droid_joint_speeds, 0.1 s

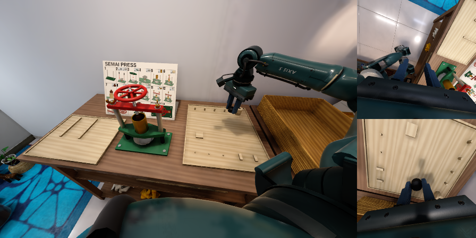R joints 111 80 -105 106 -86 95 -63, 397 -422 146, 0 -1 -100, 100 -3 0, 27. L joints 119 65 -81 119 -61 113 -53, 326 271 300, 0 0 -100, 91 -41 0, 42. Torso joints 291. Base. Head -24 42. Camera 106 -34 466, 68 -30 -67, -41 -91 0

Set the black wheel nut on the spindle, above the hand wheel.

[0.32, -0.64, 0.03, -0.02, 0.40, 0.21, -0.55, 0.99, 0.01, 0.00, 0.01, -0.02, 0.01, 0.01, -0.01, 0.62, -0.007, 0.000, 0.000, 0.00, 0.00, 0.00]
